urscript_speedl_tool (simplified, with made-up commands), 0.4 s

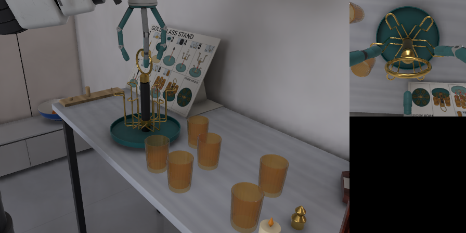R -87 236 927, 0 100 1, -19 -1 98, 95, tips 0 -54 199, 47 27 199, -47 27 199. Base. Camera 482, 0 41 91, 100 -1 0

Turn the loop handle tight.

speedl(in_tool([-0.001, -0.003, 0.014, -0.08, 0.19, 0.00]), a=5)
rq_move(116)
set_thumb([0.000, 0.000, 0.000])
set_index([0.000, 0.000, 0.000])
set_middle([0.000, 0.000, 0.000])
set_base([0.000, 0.000, 0.000])
